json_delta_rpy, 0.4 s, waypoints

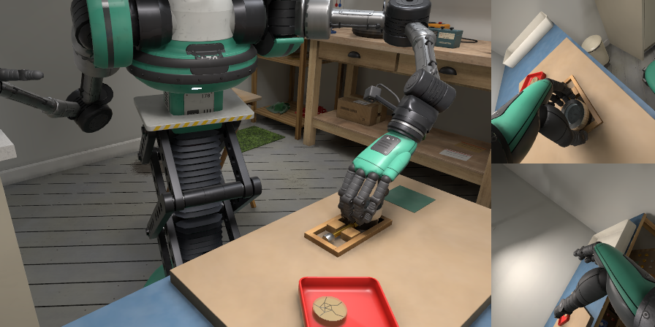R 318 -385 1099, 70 71 10, 71 -70 4, 96, tips 15 -12 123, 21 106 124, 4 106 125, -13 107 122, -28 104 102. L 521 153 878, -2 1 -100, -20 98 1, 65, tips 15 -7 124, 21 -87 125, 4 -87 125, -12 -87 122, -28 -89 109. Base. Camera 1026 -291 1248, -84 36 -41, 39 92 1

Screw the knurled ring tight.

{"right": {"position": {"x": 0.0, "y": -0.2, "z": -0.3}}, "left": {"position": {"x": -1.2, "y": -0.8, "z": -0.9}, "rotation": {"roll": 0.0, "pitch": -0.1, "yaw": 35.1}, "grip": 0.69, "thumb": {"thumb_x": 0.1, "thumb_y": 0.5, "thumb_z": 0.0}, "index": {"index_x": 0.0, "index_y": -0.7, "index_z": 0.0}, "middle": {"middle_x": 0.0, "middle_y": -0.2, "middle_z": 0.0}, "ring": {"ring_x": 0.0, "ring_y": 0.4, "ring_z": 0.0}, "little": {"little_x": 0.1, "little_y": 0.0, "little_z": 0.0}}, "base": {"forward": -0.2, "left": 0.1, "turn_left": 0.0}}
